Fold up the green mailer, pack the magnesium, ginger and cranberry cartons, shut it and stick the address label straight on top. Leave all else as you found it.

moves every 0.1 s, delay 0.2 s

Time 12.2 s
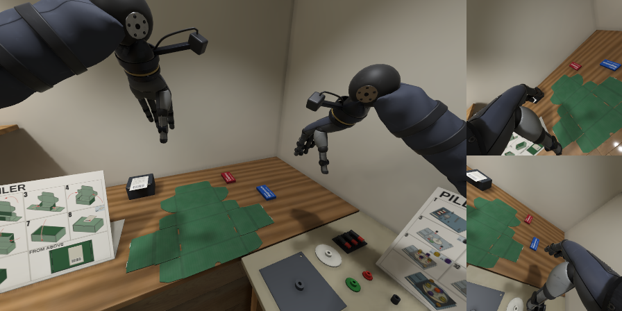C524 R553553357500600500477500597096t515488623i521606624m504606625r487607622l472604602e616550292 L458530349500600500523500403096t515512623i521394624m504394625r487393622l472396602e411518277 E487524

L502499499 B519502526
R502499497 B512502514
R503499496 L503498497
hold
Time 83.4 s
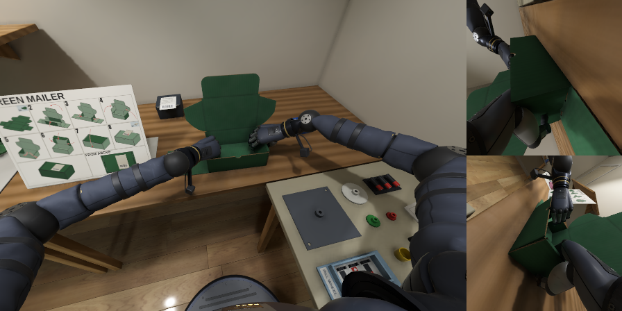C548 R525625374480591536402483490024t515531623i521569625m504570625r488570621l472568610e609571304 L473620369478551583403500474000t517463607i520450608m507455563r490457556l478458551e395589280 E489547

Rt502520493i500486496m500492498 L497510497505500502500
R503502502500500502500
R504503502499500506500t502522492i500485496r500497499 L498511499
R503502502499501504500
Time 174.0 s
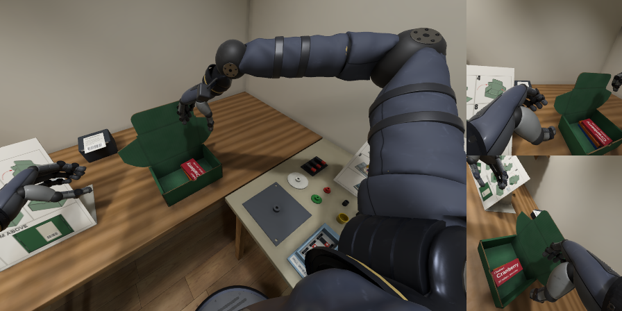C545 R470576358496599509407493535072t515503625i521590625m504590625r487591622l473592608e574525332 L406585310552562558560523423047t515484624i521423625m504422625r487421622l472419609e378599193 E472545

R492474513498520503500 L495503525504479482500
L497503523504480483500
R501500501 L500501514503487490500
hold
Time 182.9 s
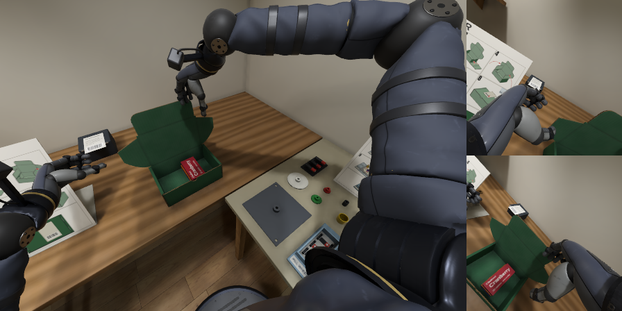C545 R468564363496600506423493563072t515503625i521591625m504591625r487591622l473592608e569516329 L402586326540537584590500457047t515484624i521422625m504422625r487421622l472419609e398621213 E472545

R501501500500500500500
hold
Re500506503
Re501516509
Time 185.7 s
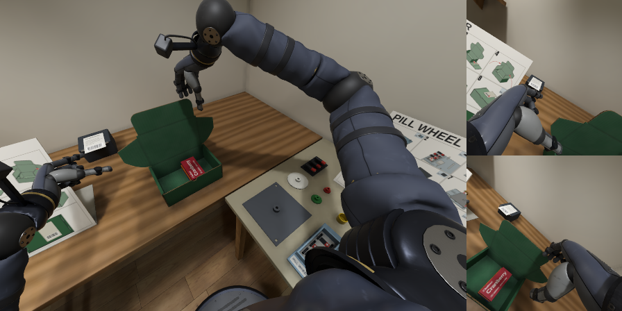C545 R467560365495600505431493572072t515503625i521591625m504591625r487591622l473592608e561544340 L402586326540537584590500457070t515512623i515396624m506457576r490460567l478461561e398621213 E472545

Rt500498500i499503501m500491498r500497500
Rt500493500i497508500m501473489r500481495l501489503
Rt500488499i495512499m502457466r501457476l504463497
Rt500488498i495511498m502465459r503455453l507447474
Rt500492498m502483469r504474453l505463454
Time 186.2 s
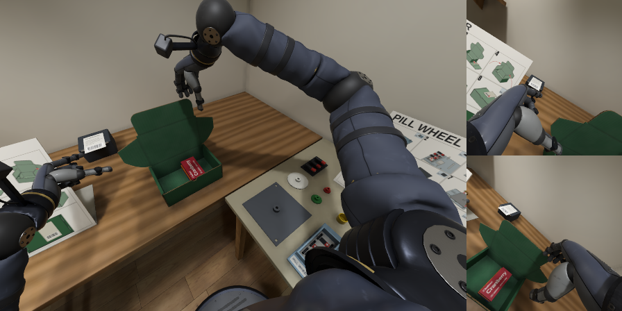C545 R467560365495600505431493572071t515500625i520595626m504578621r487584621l473589609e561544340 L402586326540537584590500457072t515512623i515395624m507456575r490460566l479461560e398621213 E472545

Rt500496499m501496486r502493471l503487460
Rt500498500m500498493
Rm500500495r500500498l500501492
Rm500501496r500500499l500501497
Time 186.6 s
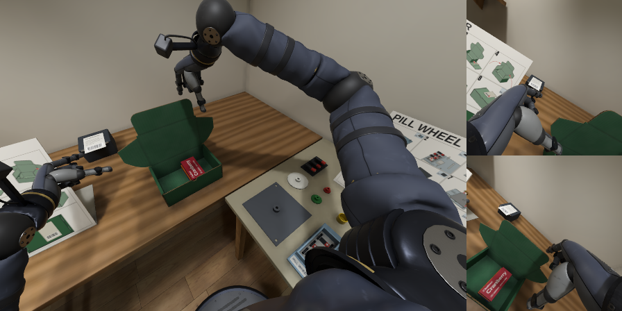C545 R467560365495600505431493572071t515489623i515606624m506543580r490540569l479537568e561544340 L402586326540537584590500457072t515512623i515395624m507456575r490460566l479461560e398621213 E472545

Rt500503501i500499500m500501498l500501497 L500500500t500497501i500501500
R486499503t500512502i500491502 L502501503t500486502i500509502
R463498508499499499500t500511501i500488501 L506503507t500484501i500512501
R449500510498499498500t500512500i500485501 L505503508i500515501
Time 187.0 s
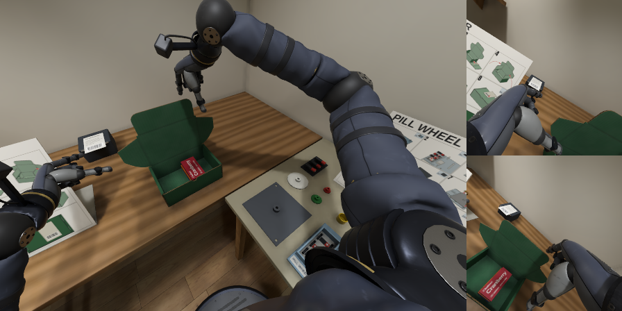C545 R467560365495600505431493572072t515488623i515606624m506544575r490540567l479539561e561544340 L402586326540537584590500457072t515512623i515395624m507456575r490460566l479461560e398621213 E472545

R449502511497499497500t500510499i500488500 L502502504500500499500t500491499i500512500
R464507508498500498500t500512500i500488500 Lt500487500i500512500
R485514503499500499500t500514500i500488500 L501499499t500492500i500510500
R499519502499500499500t500504500i500498500r500500499 Lt500494500i500505500
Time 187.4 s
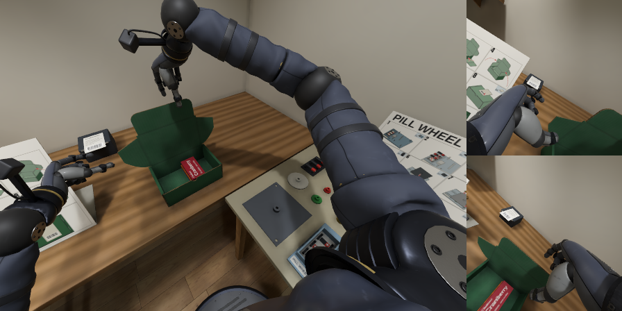C545 R449560368498600502430497571047t515504624i515588625m506544574r490540567l479539559e542542341 L404587328540537584590500457046t515495624i515412625m507456575r490460566l479461560e400622215 E472545

R501521501t500507500i500495500m500500498r500500498l500500499 Lt500499500
R500516500t500502500i500496500m500499500r499500500l501500500 Lt500495500i500505500m500500498r500500498l500500499
R499507500t500503500m500500501 Lt500498500i500502500m499500500r501500500l500500499
R500501500m500500501r500500501l500500501 Lt500497500i500504500r501500500
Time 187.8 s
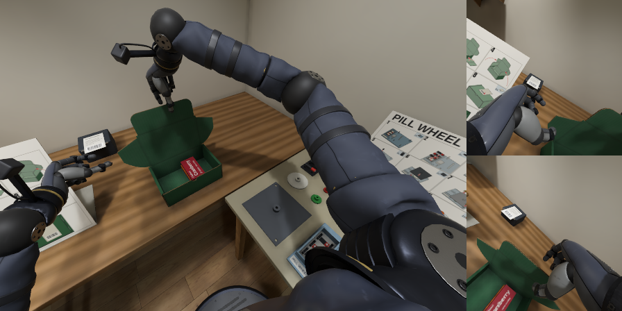C545 R445566370500600500430500571033t515514624i515580625m506544574r490540566l479539559e538545341 L404587328540537584590500457033t515486624i515421625m507456575r490460566l479461560e400622215 E472545

Rt500506499i500494499m500500499r500500499l500500499 Lt500501500i500499500m500500501r500500501l500500501
R501500500499500500500t500499500i500499500m500500499r500501500l500499500
Rt500504500i500496500r500500499l500500499
Rt500499500i500503500m500500501r500500501l500500501
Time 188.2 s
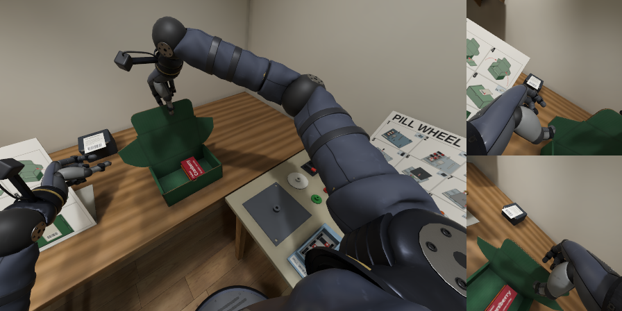C545 R445570370500600500430500571027t515517624i515575625m506543574r490540566l479539560e538547341 L404587328540537584590500457028t515483624i515424626m506457574r491460566l479461559e400622215 E472545

L500500499
R500499500
hold
hold
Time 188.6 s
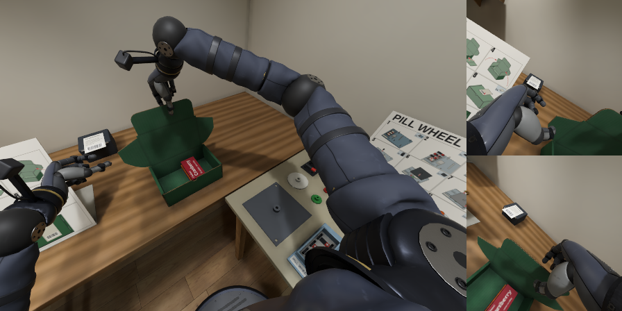C545 R445570370500600499429500571025t515519624i515574625m506543574r490540566l478539560e538547341 L404587328540537584590500457030t515484624i515423626m506456574r490460566l478461560e400622215 E472545

hold
Rt500505500i500496500
hold
Ri500496500
Rt500503500i500496500
Rt500503500
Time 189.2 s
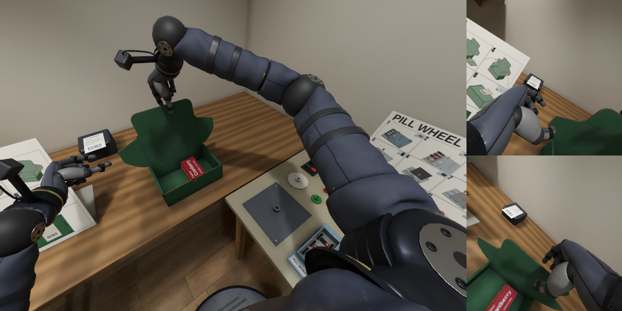C545 R445570370500600499430500571021t515522624i515573625m506543574r490540566l478539560e538546341 L404587328540537584590500457030t515484624i515423626m506456574r490460566l478461560e400622215 E472545

Ri500496500
Rt500503500i500496500
Rt500503500
Rt500503500i500496500
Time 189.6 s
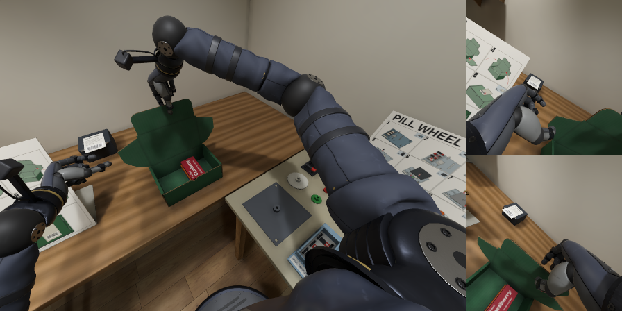C545 R445570370500600499430500571016t515525624i516569625m506543574r490540566l478539560e538546341 L404587328540537584590500457030t515484624i515423626m506456574r490460566l478461560e400622215 E472545

Rt500503500i500496500
Rt500503500i500496500
Rt500503500i500496500
Rt499503500i500496500
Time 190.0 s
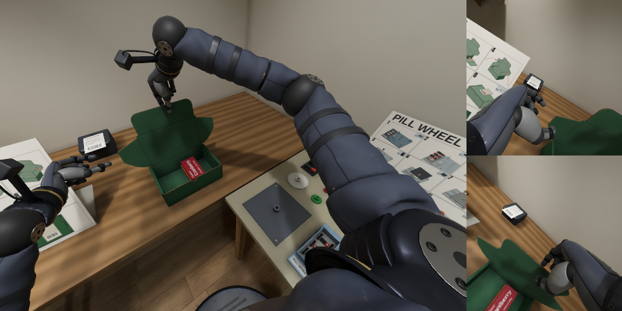C545 R445570370500600499430500571011t516528624i516565625m506543574r490540566l478539560e538546341 L404587328540537584590500457030t515484624i515423626m506456574r490460566l478461560e400622215 E472545

Rt499503500i500496500
Rt499503500i500496500
Rt500504500i500496500
Rt500504500i500495500
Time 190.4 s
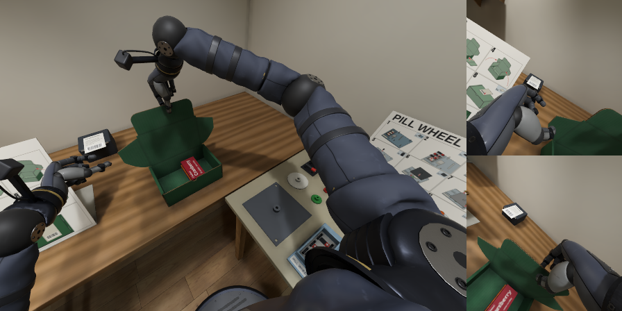C545 R445570370500600499430500571004t515532624i516559625m506543574r490540566l478539560e538546341 L404587328540537584590500457030t515484624i515423626m506456574r490460566l478461560e400622215 E472545

Rt500504500i500495500
Rt500504500i501495500
Rt500504500
R501500499504500503500t501509497i502490496m500500499r500500499l501500499
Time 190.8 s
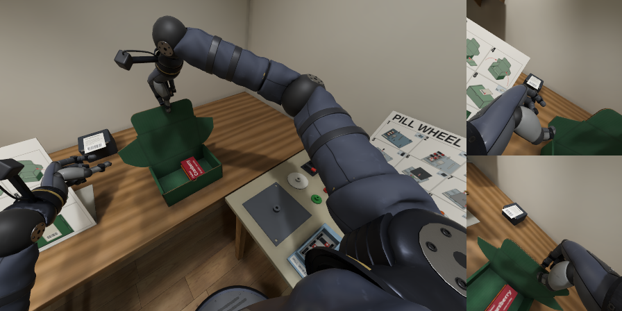C545 R445570370500600499430500571000t515537624i516554626m506543574r490540566l478539560e538546341 L404587328540537584590500457030t515484624i515423626m506456574r490460566l478461560e400622215 E472545

R503501496509501508500t503524489i505474487m500500497r500500497l501500497e519506502
R505501493513500512500t505538478i508463475e528510502
R507501492514500514500t506539476i509461472m500500497r500500497l501500497e530513501
R508502491514500514500i509460472m500500497r500500497l501500497e530515499 Le498501501
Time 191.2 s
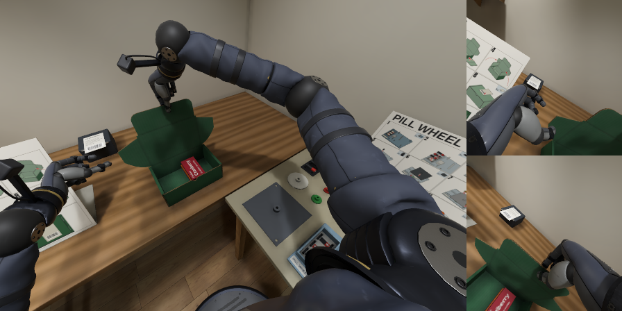C545 R445570369494600506430492571000t515539624i517552625m506543573r490540565l479539559e542548342 L404588328540537584590500457030t515484624i515423626m506456574r490460566l478461560e400622215 E472545

R508503490515500514500m500500497r500500497e529517498 Le497502501
R508505490515500514500t505536478m500500497r500500497l500500498
R509507490514500515500i510458471m500500497r500500497l500500498
R510509489514499514500
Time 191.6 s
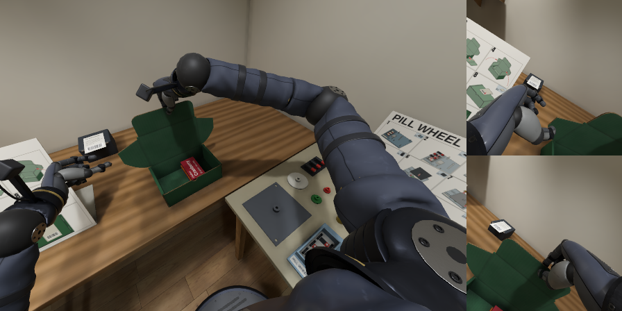C545 R447570366474592527435462566000t516542623i517553626m506543569r490540561l479539555e555554342 L404587328540537584590500457030t515484624i515423626m506456574r490460566l478461560e399622215 E472545

R509512489514500513500t505535479m500500497r500501498l500501498
R508515491513500512500
R507519492512500511500
R506522494510500511500t505534480i510456470m500501498r500501499l500501499
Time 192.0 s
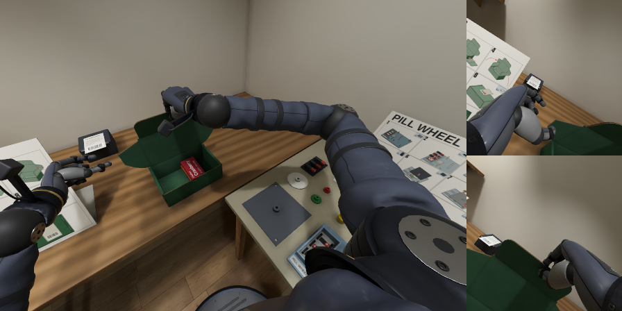C545 R451572362455577546446436555000t515543622i516554626m506543566r490540558l479540553e565565340 L404587328540537584590500457030t515484624i515423626m506456574r490460566l478461560e399622215 E472545

R504524496509500510500e510528490
R502525499509500509500t505531482i510455469l500501499
R501525501509500508500i511454469m500501499r499501499
R500520501506501505500
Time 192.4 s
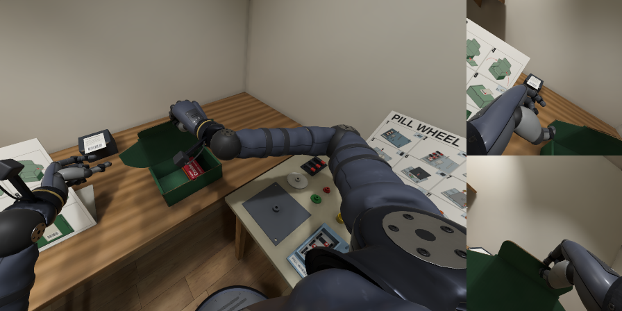C545 R453575358442558558459419541000t515545622i516556626m506544563r490541557l478541551e570577336 L404587328540537584590500457030t515484624i515423626m506456574r490460566l478461560e399622216 E472545

hold
R499508503t506533480i511455468r500501499
R499507503499500499500
Ri510456470
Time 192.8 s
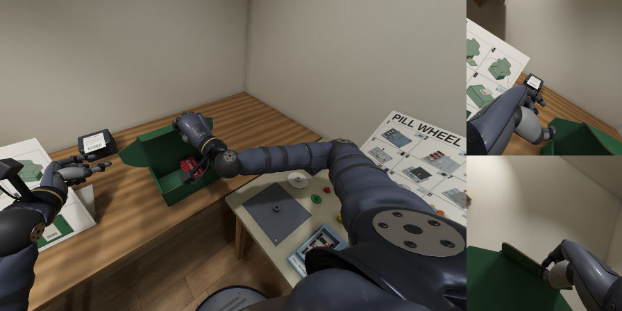C545 R454580357438546563468411533000t515543623i516555626m506545563r490542556l478541551e572585332 L404587328540537584590500457030t515484624i515423626m506456574r490460566l478461560e399621215 E472545

R498506504t505533481i509458473 Lt500499500i500501500
R496499507494501494500t502517493i504478490 Lt500495500i500505500
R494489510486501487500t500499500i500500499
R493484510484500484500t500499500i500502500 Lt500499500i500502500
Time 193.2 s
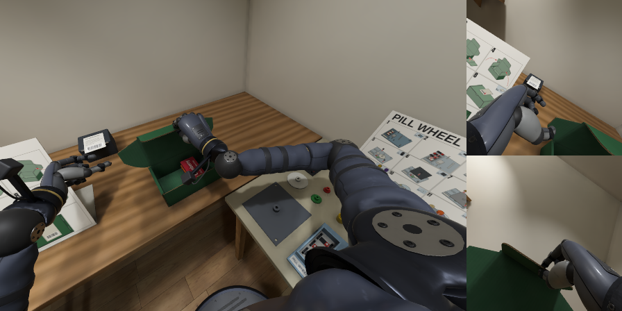C545 R454580357437545563468411532000t515542623i516554626m506545563r490543556l478541551e572585332 L404587328540537584590500457030t515484624i515423626m506456574r490460566l478461560e399622215 E472545

R494486509487500486500t500498499i499503500e489463513 Lt500495499i500506499m500500499r500500499l501500499
R494489508489500489500t500497500i500503500 Lt500501500i500501500m499500500
R495489508491500491500t500491500i499508499m500499503r500498502l500499502 Lt500496499i500504499m500500499
R506484502492500495500t500483501i499517499m500500504r500499504l500499503 Lt500500501i500498500m500500501
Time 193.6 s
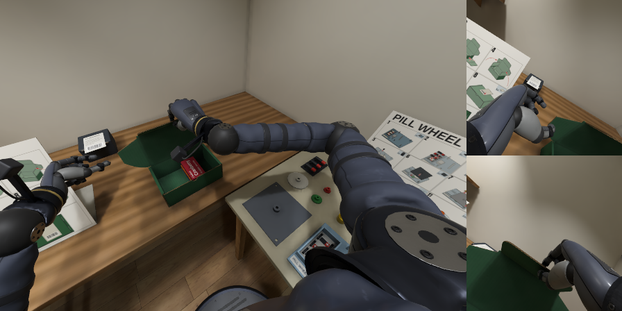C545 R452576359447565554454424547000t515540623i516556626m506545562r490543556l478541551e569572337 L404587328540537584590500457024t515480624i515427626m506456574r490460566l478461560e399621215 E472545

R523476493493500500500i499513500m500500505l500500505 Lr500500501
R537479498489501507500m500497505r500499506l500500504 Lt500501500
R545491514483503512500m500498507
R546500525478503515500m500500505r500499505l500500502e552497475
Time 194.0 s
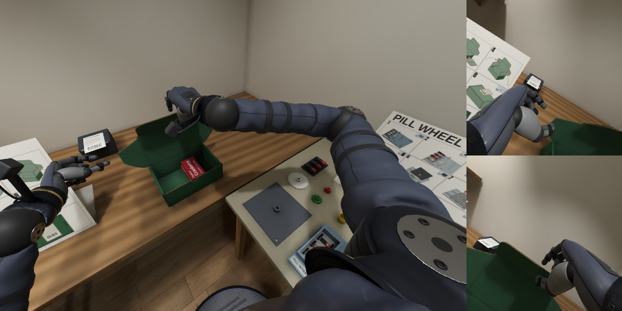C545 R454570360454577544447436556014t515528624i515569625m506545566r490541559l478540553e570563338 L404587328540537584590499457020t515478624i515429625m506457574r490460566l479461559e400621215 E472545

R543504529477503516500m500500502r500500502
R539504528477503517500m500501502r500500502
R534506526477503517500l501498502
R529509526477503516500
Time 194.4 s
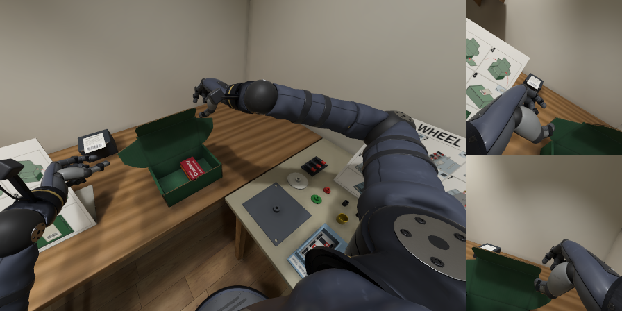C545 R472567366441577525460445574021t515522624i515572625m506543573r490540565l478541557e591562328 L404587328540537584590500457022t515479624i515428625m506456575r490460566l479461559e399621215 E472545

R524514527477502516500l501500501
R519518528477502516500l501500501
R516521530477503516500
R512526531479503515500 L502502505
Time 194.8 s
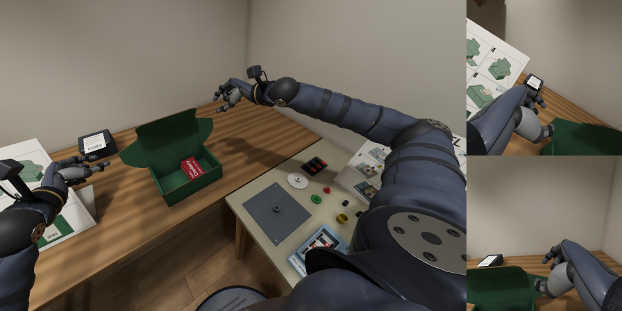C545 R486571379422562500476470592021t515522624i515572625m506544574r490540566l479539559e601562321 L404587328540537584590500457022t515479624i515428625m506456575r490460566l479461559e399622215 E472545

R505533532482503513500 L506505512
R495532524487502509500 L508508517
R485526509e485511510 L508509518
R478518498e488502509 L508508517
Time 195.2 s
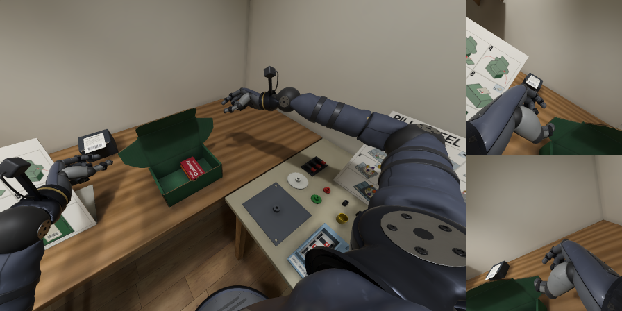C545 R491581392410541487484496599021t515522624i515572625m506544574r490540566l479539560e599567322 L406588330540537584590500457022t515479624i515428625m506456575r490460566l479461559e401622217 E472545

R475513493 L508507516
R475513491 L509507516
R476513491 L509508517
R482510493 L507506513
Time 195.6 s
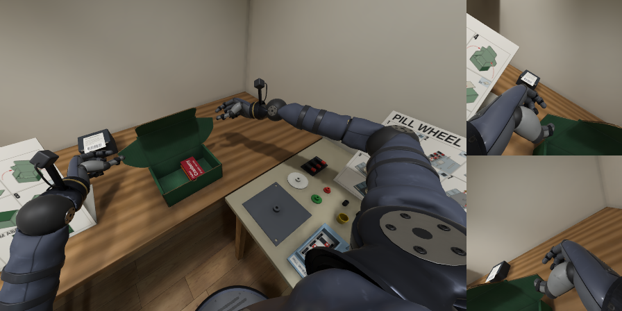C545 R482590393409538486485500599021t515522624i515572625m506544574r490540566l479539560e593569326 L409592338540537584590500457022t515479624i515428625m506456575r490460566l479461559e405624223 E472545

hold
R499500499 L500500500
hold
Ri500499500
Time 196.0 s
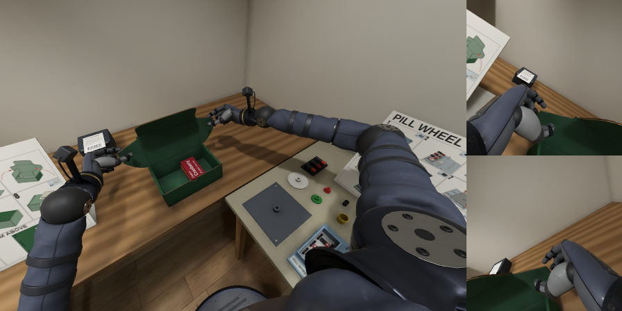C545 R475594390409538486485500599021t515522624i515572625m506544574r490540566l479539560e589570328 L412594343540537584590500457022t515479624i515428625m506456575r490460566l479461559e408624227 E472545

Rt500504501i500495500 Lt500496500i500504500
hold
Rt500504500i500494500 Lt500496500
Rt500506500i500494500 Lt500497500i500504500
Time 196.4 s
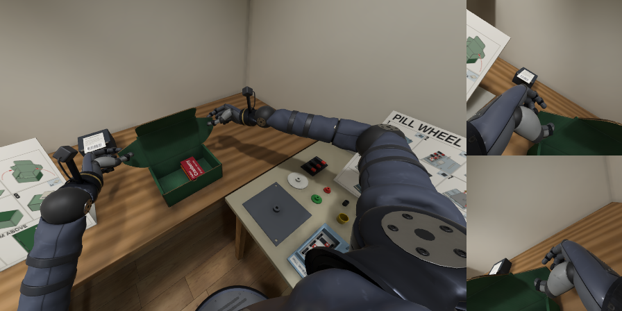C545 R475594390409538486485500599018t515524624i515570626m506544574r490540566l479539560e589570328 L412594343540537584590500457019t515477624i516430625m506457575r490460566l479461559e408624227 E472545

Ri500494500 Lt500497500
Rt500505500i500494500 Lt500497500i500504500
Rt500505500i501494500 L500500500t500497500i500504500
Rt500505500i501494500 Lt500497500i500504500
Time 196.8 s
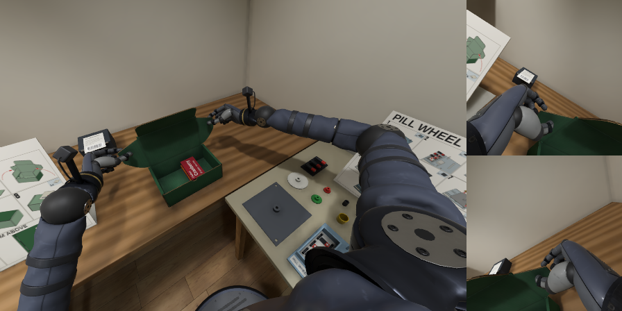C545 R475594390409538486485500599008t515530625i515563626m506544574r490540566l479539560e589570328 L412594343540537584590500457013t515473624i516434625m506457575r490460566l479461559e408624227 E472545

Rt500505500i501494500 Lt500497500i500504500
Rt500505500i501494500 Lt500497500i500504500
Rt500506500i501494500 Lt500497500i500504500
Rt500502499i500497499 Lt499497500i500504500
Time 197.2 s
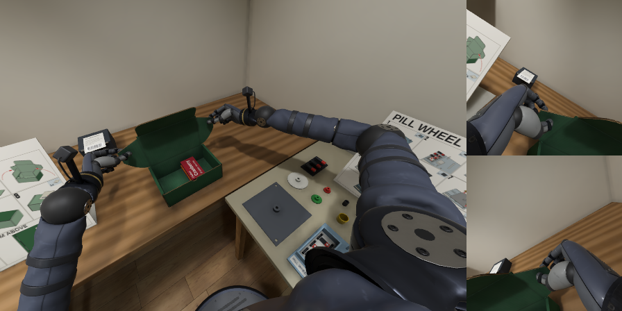C545 R475594390409538486485500599000t515535625i516555626m506544574r490540566l479539560e589570328 L412594343540537584590500457007t516469624i516439625m506457575r490460566l479461559e408624227 E472545

Rt501510496i502489495m500500498r500500498l500500499 Lt499497500i500505500
Rt502520492i503483492m500500497r500500497l500500497 Lt500496500i501505500
Rt502524490i503481491m500500497r500500497 Lt500496500i501505500
Rm500500497r500500497l501500497 Lt500496500i501505500
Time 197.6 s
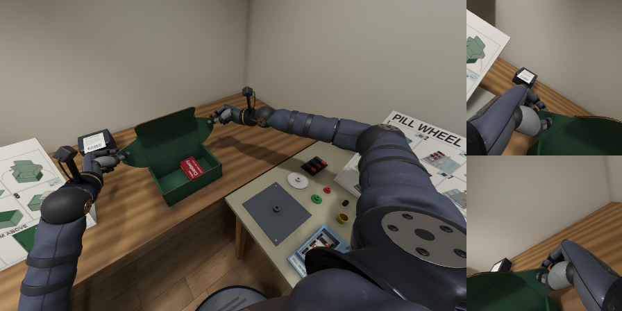C545 R475594390409538486485500599000t515536625i518551625m506544573r490540565l479539559e589570328 L412594343540537584590500457000t515466624i516444626m506457575r490460566l479461559e408624227 E472545

Ri500482491m500500497r500500497 Lt500499500i500502500
Rt503520492m500500497r500500497l501501498 Lt501491497i501509496m500500498r500500498l500500499
Rm500500497r500500497l500500498 Lt502483493i503517492m500500497r500500497l500500497
Lt503479491i504519490m500500497r500500497
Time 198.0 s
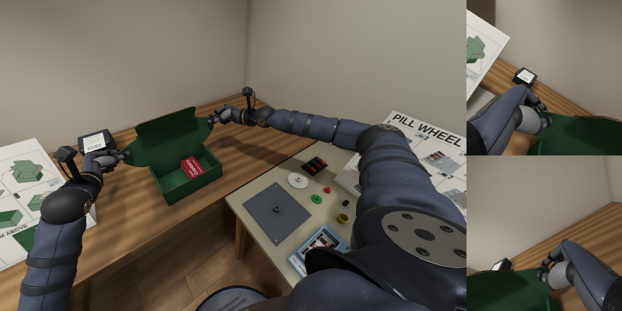C545 R475594390409538486485501599000t515539624i518551625m506544569r490540561l479539556e589570328 L412594343540537584590500457000t515464625i517446626m506457575r490460566l479461559e408624227 E472545

R502500496500502500500m500500497r500501497l500500498 L502500496500498500500t502480492m500500497r500500497l501500497
R504501491500505500500 L507500491500494500500i502518492m500500497r500500497
R506502486500507500500m500500497l500501498 L511501487500491500500m500500497r500500497l501499498
R508503481500511500500 L516502485500488500500m500500497r500500497l500500498e527512499
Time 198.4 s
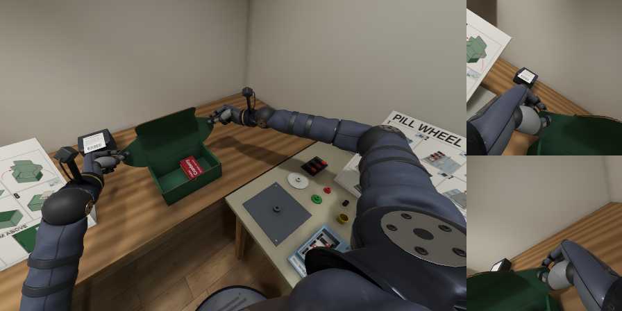C545 R475594389408538486485500599000t515539624i518551625m506544566r490540559l479539553e590571328 L412594343539537584591500458000t515462623i517449624m506456571r490460563l479461556e409625227 E472545

R507504479500515500500m500501498r499501499l500501499 L519503486500485500500e526510502
R505504477500517500500 L522504489500483500500t504482493m500500497r500499497l500500498e524507506
R501505475500517500500 L524506492500483500500e522504510
R497506475500517501500t505518493i503480491r500502499l500501499 L526506495499484500500i504520490m500500497l500499499e521502514
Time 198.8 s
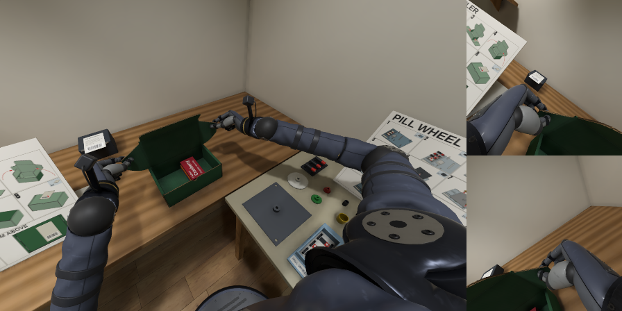C545 R479595382408538505505500600000t514540623i518552625m506545563r490541557l478541551e594581322 L418595336521537590598500478000t514460623i517448625m506456567r490460559l479461553e419630227 E472545

R494507475500517501500e482535492 L526507498499484500500r499499499l500499499e520500519
R491507476500516500500 L524508501500483500500e520498522
R488508478500516500500 L524508504500483500500i503518491m500499498r500499499l500499499e524496523
R486508480499516500500t503520491i503483492 L523508507499484500500e524493527
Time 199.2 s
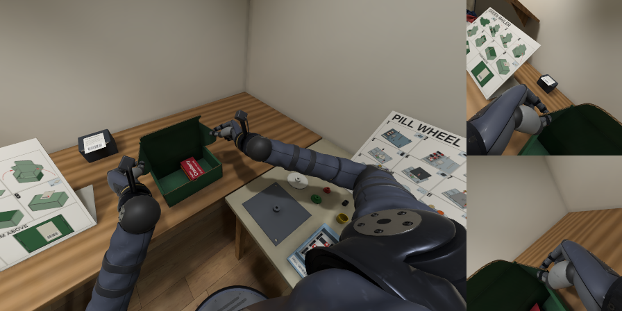C545 R479597374411537526528500596000t516539624i517551625m506545563r490543556l478542551e591594317 L426597334500537593600500500000t516461624i517449625m506456564r490459557l479460552e427631232 E472545

R486509482499515499500 L521508507499486500500e517491526
R492511486499508499500 L515510502499492500500t500480492i502518492r499499499l500499500e503494514
R499513489 L511513496e497500499
R504517489499498499500 L509518493e497505489
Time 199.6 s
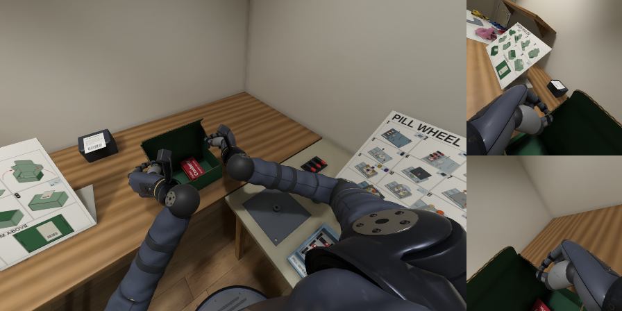C545 R476599366421537549553500585000t518538624i518551625m506545563r490543556l478542551e577608315 L435599335475536590596500527000t518462624i519448625m506455562r490458556l478459551e436628243 E472545

R505520489499497499500 L509522491499503499500
R504523490499496499500 L507523491
R504524491 L506525492498503499500
R503524493499497499500 L505525494498503500500
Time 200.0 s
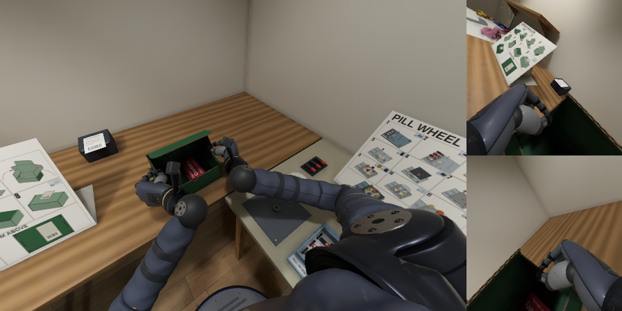C545 R479606362421537549552500585000t517537624i518551625m506545563r490543556l478542551e580610312 L438606331475536590596500527000t517462624i517448625m506455562r489458556l478458551e435629240 E472545

R501522495 L504523496499503500500
R499514496 L502515498
R498506498499498499500
L501504501
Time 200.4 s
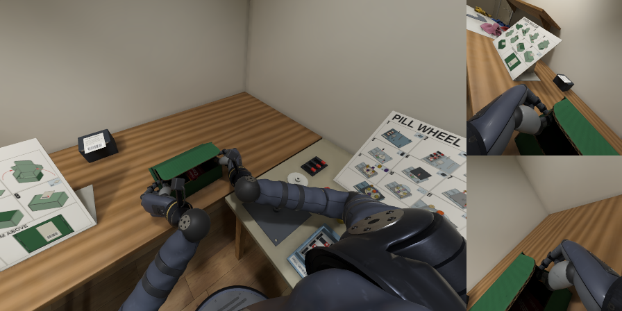C545 R482614360420537547551500586000t517538624i518551625m506545563r490543556l478542551e585611307 L440614328477536590597500524000t516462624i517448625m506455562r489458556l478458551e435632233 E472545

hold
Rt502515494i501487494 Lt500486495i503514494
Rt501505499i500496499 Lt500496499i501504499
Rt500499500i500501500 Lt500501500i499499500
Rt500498500i500502500 Lt499502500i498498500
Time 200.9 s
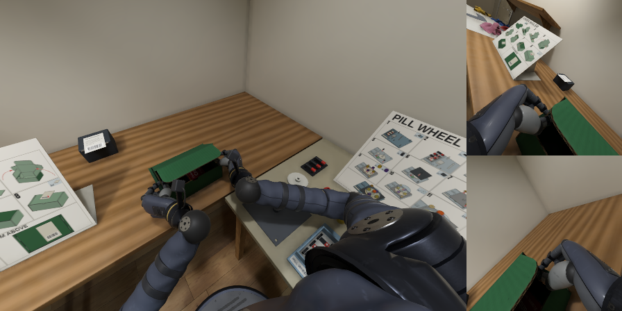C545 R482615360420537547551500586000t517537624i519551625m506545563r490543556l478542551e585611306 L440615328477536590597500524000t517463624i518448625m506455562r489458556l478458551e435632232 E472545

Rt500497499i500503499 Lt500503499i499497499
Rt500496500i500505500m500500501 Lt499504500i499496500m500500501r500500501
Rt499489500i498515500m500499505r500499502l500499501 Lt499511500i498485499m500500502r501502503l500500503
Rt499491500i497516499m500499506r500498506l501498505 Lt499509500i499484499m500501507r500502506l501502505
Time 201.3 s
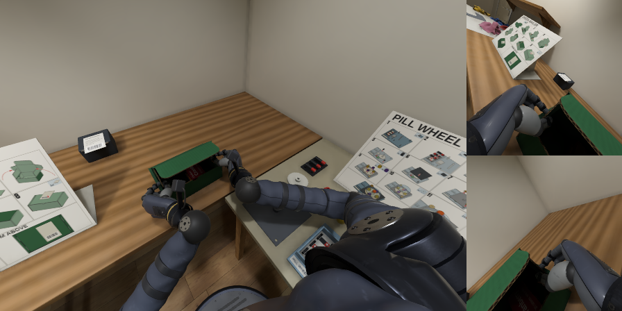C545 R481615359420538546550500587001t517534624i518556625m506545563r490543556l478542551e585611306 L440615328478537590597500524001t517465624i516444625m506455562r489458556l478458551e435632231 E472545

Rt499494500i497512499m500500506r500499504l501497505 Lt499506500m500503506r500501504l501503506
Rt499498500i498502500m500500506r500497504l501499506 Li500497500m500501507l500501503
R501499499m500499505r500498504 L500499499i500502501m500500505r500500502l500500502
R506494497m500500502 L501494493m500499504l500500502
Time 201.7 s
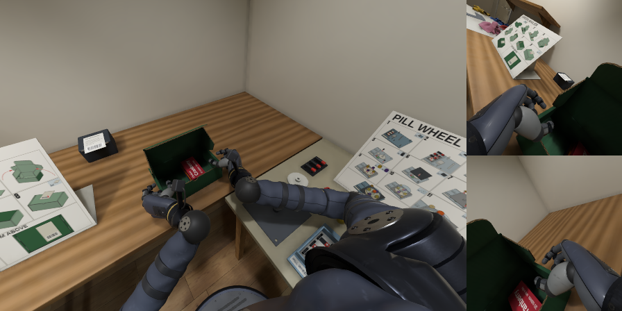C545 R481615359420538546549500587018t516525624i515572625m506544570r490541561l479539555e585611306 L440615328478537590597500523017t515475624i515428624m506457569r490459561l478460557e435632231 E472545

R511490495500499500500m500500502l500500502 L501490488500501500500r500500502e496500497
R513488494i500499500r500501502 L502488485r500500502e495500497
R512489495500499500500 L501489487500501500500i500501500r500500502
R507494497 L501494492r500500502l501500501
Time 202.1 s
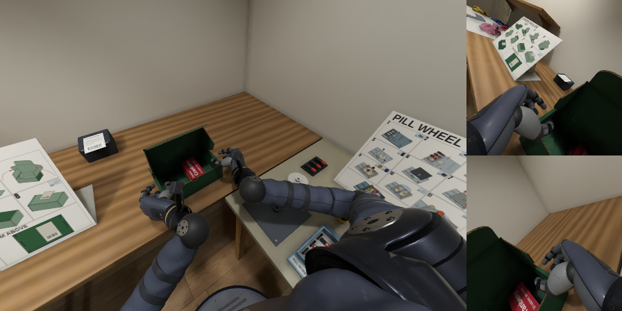C545 R484613358419538545549500587017t515525624i515570625m507544573r490539564l479539559e588609306 L440613325479537590597500523017t515475624i515430625m506457573r490460563l478460558e434633230 E472545

L500498498
Lm500500501l501501501
hold
R502498503501498498500t500494500i500506500e504491505 L498499499499502501500t500496500i500505500
